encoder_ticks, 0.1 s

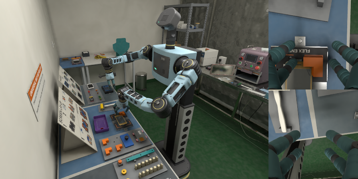R joints 34 66 -36 116 76 -102 138, 395 -311 145, -9 2 -100, -15 -99 0, 42, tips 19 -29 131, 19 29 131, -19 29 131, -19 -29 131. L joints 52 17 -80 94 60 -67 73, 395 -87 42, 0 -40 -92, -100 -1 0, 61, tips 19 39 131, 19 -38 131, -19 -38 131, -19 38 131. Torso joints 786. Base. Camera 685 845 708, -36 -82 -45, -92 40 -1
2430,2797,1633,3365,2911,890,3615,42,19,-29,131,19,29,131,-19,29,131,-19,-29,131,2635,2239,1140,3117,2732,1282,2876,61,19,39,131,19,-38,131,-19,-38,131,-19,38,131,786,0,0,2048

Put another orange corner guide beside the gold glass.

2430,2797,1633,3365,2911,890,3615,42,19,-30,131,19,29,131,-19,30,131,-19,-30,131,2648,2251,1154,3137,2748,1262,2877,61,19,39,131,19,-39,131,-19,-38,131,-19,38,131,786,0,0,2048
